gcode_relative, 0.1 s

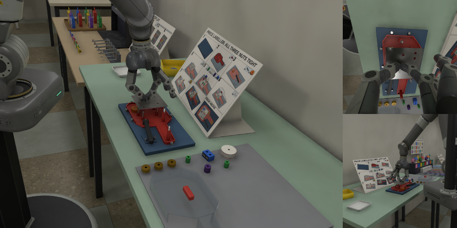R 444 175 955, 9 5 -99, 86 50 11, 0, tips 0 -11 175, 30 95 176, 0 10 177, -30 94 177. Base. Camera 608 -770 1450, -6 86 -51, 99 12 9

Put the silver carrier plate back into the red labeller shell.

G91 G1 X-0.3 Y0.0 Z-1.0 A0.0 B0.0 C0.0 S0.1
